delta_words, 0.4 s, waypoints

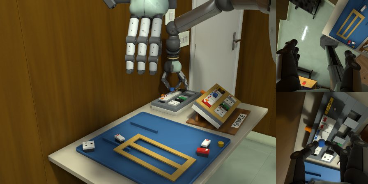R 174 502 1406, 0 100 -1, 98 0 -19, 15, tips 0 -18 145, 23 77 145, 0 15 146, -23 78 145. L 23 141 585, 0 100 0, 28 0 96, 126, tips 0 76 145, 23 -74 147, 0 -74 147, -23 -74 147. Base. Camera 598, -1 35 94, 100 2 0

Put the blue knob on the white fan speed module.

R right 1 down 8 away 4 ccw 2 close 15t500514494i500501500m500480490r500500500 L left 1 near 1 tipaway 0 B500500500
